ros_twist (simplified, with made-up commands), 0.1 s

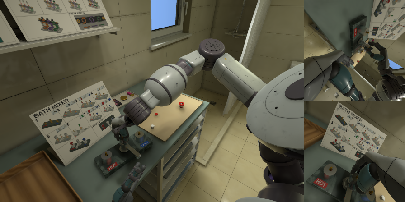R 707 92 919, -1 2 -100, 99 -11 -1, 27, tips 22 35 154, 34 79 154, 8 85 154. L 503 179 973, 7 -85 52, -45 44 78, 119, tips 21 14 152, 30 -130 154, 6 -130 154. Base. Camera 236 388 1504, 56 -61 -56, -75 -67 -1

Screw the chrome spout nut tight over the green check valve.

right_twist: {linear: {x: 0.010, y: 0.007, z: 0.007}, angular: {x: -0.06, y: -0.02, z: -2.19}}
right_gripper: {position: 0.013}
right_thumb: {thumb_x: 0.000, thumb_y: 0.000, thumb_z: 0.000}
right_index: {index_x: 0.000, index_y: 0.000, index_z: 0.000}
right_middle: {middle_x: 0.000, middle_y: 0.000, middle_z: 0.000}
left_twist: {linear: {x: 0.000, y: 0.000, z: 0.000}, angular: {x: 0.00, y: 0.00, z: 0.00}}
left_gripper: {position: 0.119}
left_thumb: {thumb_x: 0.000, thumb_y: 0.000, thumb_z: 0.000}
left_index: {index_x: 0.000, index_y: 0.000, index_z: 0.000}
left_middle: {middle_x: 0.000, middle_y: 0.000, middle_z: 0.000}
cmd_vel: {linear: {x: 0.000, y: 0.000}, angular: {z: 0.00}}
